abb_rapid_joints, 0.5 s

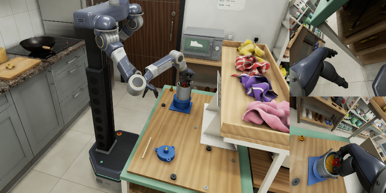R joints 26 54 -73 91 52 -68 1, 494 13 1001, 0 -1 -100, 59 81 -1, 25, tips 14 27 125, 25 67 125, 5 66 125, -10 40 60, -22 40 55. L joints 2 -39 12 80 36 -5 -27, 191 289 669, 0 0 -100, -96 -29 0, 96, tips 15 12 123, 21 -106 124, 4 -106 125, -13 -107 122, -28 -104 102. Torso joints 686. Base. Camera 614 -1227 1655, -25 81 -53, 95 31 2
T_ROB_R: MoveAbsJ [25.7,54.0,-73.2,90.9,52.3,-67.6,0.8], vmax, fine, tool0;
T_ROB_R: g_MoveTo 24.6;
T_ROB_R: Set_thumb [13.8,26.9,124.6];
T_ROB_R: Set_index [24.6,66.9,125.3];
T_ROB_R: Set_middle [5.2,65.9,125.4];
T_ROB_R: Set_ring [-10.0,39.8,60.4];
T_ROB_R: Set_little [-21.8,39.8,54.8];
T_ROB_L: MoveAbsJ [2.1,-39.4,12.4,79.9,36.3,-5.3,-27.1], vmax, fine, tool0;
T_ROB_L: g_MoveTo 96.0;
T_ROB_L: Set_thumb [15.0,12.0,123.1];
T_ROB_L: Set_index [21.1,-105.7,124.2];
T_ROB_L: Set_middle [4.0,-106.2,125.3];
T_ROB_L: Set_ring [-12.6,-106.9,121.5];
T_ROB_L: Set_little [-28.2,-104.4,102.2];
Set_torso [685.9];
Set_base [0.0,0.0,0.0];

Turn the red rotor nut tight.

T_ROB_R: MoveAbsJ [15.5,63.4,-67.6,64.2,90.0,-81.3,-67.3], vmax, fine, tool0;
T_ROB_R: g_MoveTo 28.5;
T_ROB_R: Set_thumb [14.6,24.9,124.2];
T_ROB_R: Set_index [24.6,68.6,125.3];
T_ROB_R: Set_middle [6.2,67.8,125.4];
T_ROB_R: Set_ring [-10.0,40.3,63.0];
T_ROB_R: Set_little [-20.7,38.8,58.6];
T_ROB_L: MoveAbsJ [2.1,-39.5,12.4,79.9,36.3,-5.2,-27.1], vmax, fine, tool0;
